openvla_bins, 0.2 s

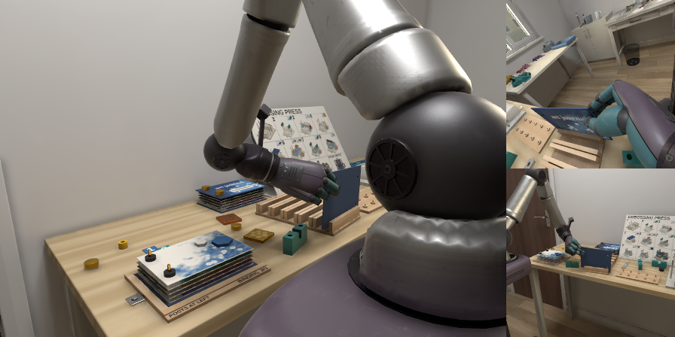R 157 36 685, 59 34 74, 75 12 -65, 0, tips 13 42 124, 18 54 125, 4 54 125, -10 40 61, -21 39 55. Base. Camera 298, -3 -98 -21

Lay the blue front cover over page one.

127 110 123 135 135 130 0 128 128 128 128 128 128 128 128 128 128 128 127 128 129 128 128 128 128
